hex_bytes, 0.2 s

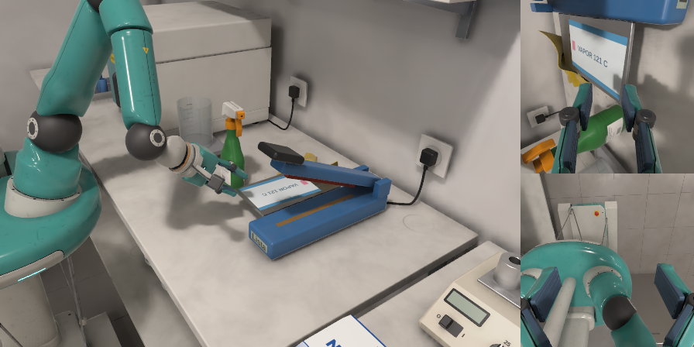R -594 231 423, 0 100 0, -83 0 -55, 96. L -46 486 787, 65 62 43, -52 78 -34, 32. Camera 596, 1 51 86, 100 -2 0

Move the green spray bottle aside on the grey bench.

8008008008008008000007857386D365082683F9BF
